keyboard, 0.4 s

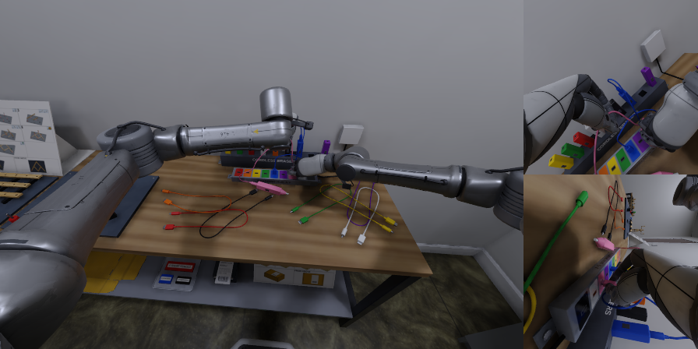R 141 506 579, -22 64 73, -97 -4 -25, 0, tips 20 55 127, 15 79 136, 7 49 68, -11 47 60. L 95 373 581, 5 99 16, -33 17 -93, 0, tips 19 -45 123, 20 -56 124, 7 -48 70, -11 -46 62. Base. Head 4 42. Camera 557, 0 67 74, 100 0 0

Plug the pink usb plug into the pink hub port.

R> thumb 1 0 0 L> d5 r2 w1
